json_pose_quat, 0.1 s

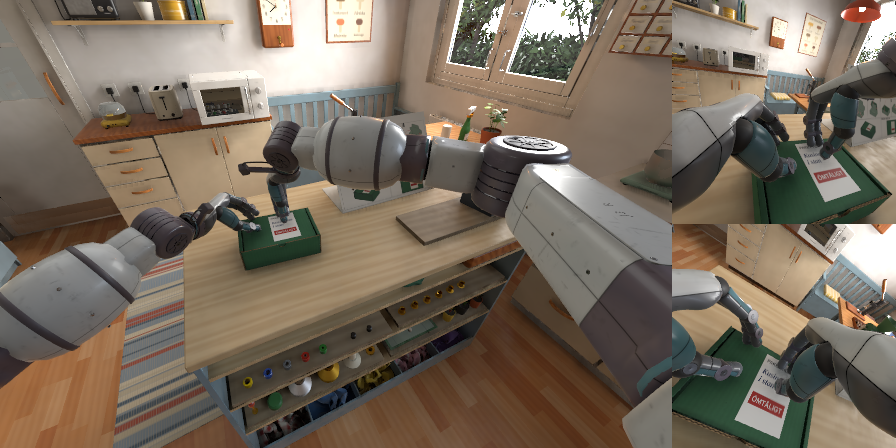R 865 -86 93, -13 0 -99, 99 0 -13, 18, tips 21 39 153, 30 76 154, 6 77 154. L 860 -1 92, 15 -71 -68, -98 -1 -21, 34, tips 23 -32 153, 30 -86 155, 7 -86 154. Base. Head -19 38. Camera 206 -28 551, 75 -26 -61, -33 -95 0
{"right": {"position": [0.865, -0.086, 0.093], "rotation": [0.047, -0.705, -0.706, 0.044], "gripper": 0.018, "thumb": [0.021, 0.039, 0.153], "index": [0.030, 0.076, 0.154], "middle": [0.006, 0.077, 0.154]}, "left": {"position": [0.860, -0.001, 0.092], "rotation": [0.204, 0.624, -0.673, 0.341], "gripper": 0.034, "thumb": [0.023, -0.032, 0.153], "index": [0.030, -0.086, 0.155], "middle": [0.007, -0.086, 0.154]}, "base": [0.000, 0.000, 0.000], "head": [-0.332, 0.661]}

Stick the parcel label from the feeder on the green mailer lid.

{"right": {"position": [0.867, -0.088, 0.083], "rotation": [0.045, -0.705, -0.706, 0.043], "index": [0.030, 0.077, 0.155]}, "left": {"position": [0.860, -0.002, 0.079], "rotation": [0.208, 0.629, -0.671, 0.333], "gripper": 0.036, "thumb": [0.020, -0.029, 0.153], "index": [0.030, -0.085, 0.155], "middle": [0.005, -0.086, 0.156]}, "head": [-0.330, 0.661]}
